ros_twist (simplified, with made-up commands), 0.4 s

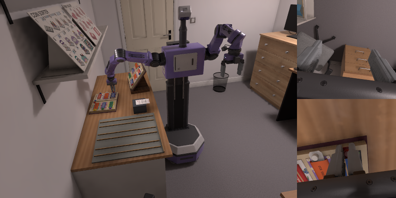R -116 -653 46, 0 0 -100, 6 100 0, 12. L 589 139 410, 0 0 -100, 0 100 0, 94. Base. Camera 1563 -453 884, -86 7 -51, 13 99 -8

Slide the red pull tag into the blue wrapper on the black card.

right_twist: {linear: {x: 0.004, y: -0.001, z: 0.000}, angular: {x: 0.00, y: 0.00, z: 0.00}}
right_gripper: {position: 0.010}
left_twist: {linear: {x: 0.000, y: 0.000, z: 0.000}, angular: {x: 0.00, y: 0.00, z: 0.00}}
left_gripper: {position: 0.094}
cmd_vel: {linear: {x: 0.000, y: 0.000}, angular: {z: 0.000}}
